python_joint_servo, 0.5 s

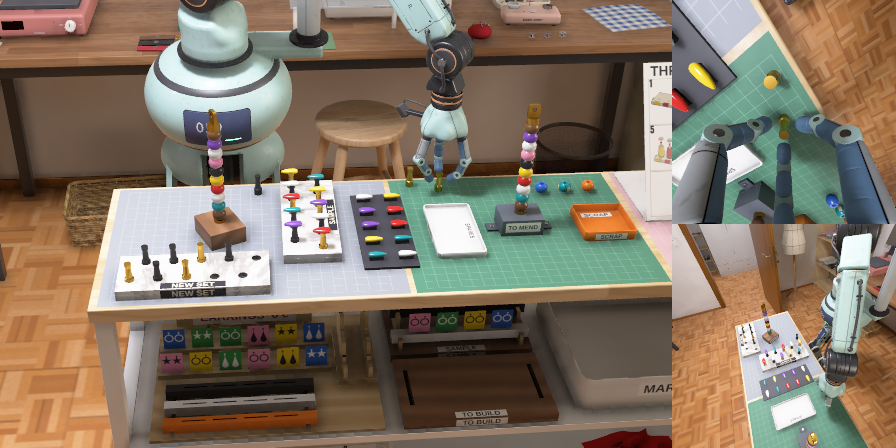R joints -52 47 89 -9 40 -56, 320 446 43, 0 -1 -100, -43 90 -1, 32, tips 0 -24 146, 21 12 147, -20 12 147. Torso joints 287. Base. Camera 1926 93 965, -84 8 -54, 8 100 1
arm.servo_j([-0.916, 0.820, 1.560, -0.158, 0.699, -0.980])
arm.gripper.move(0.032)
arm.move_thumb(0.000, -0.024, 0.146)
arm.move_index(0.021, 0.012, 0.147)
arm.move_middle(-0.020, 0.012, 0.147)
torso.move(0.287)
base.move(0.000, 0.000, 0.000)

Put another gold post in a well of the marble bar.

arm.servo_j([-0.914, 0.830, 1.560, -0.159, 0.687, -0.980])
arm.gripper.move(0.027)
arm.move_thumb(0.000, -0.021, 0.147)
arm.move_index(0.018, 0.010, 0.147)
arm.move_middle(-0.016, 0.010, 0.147)
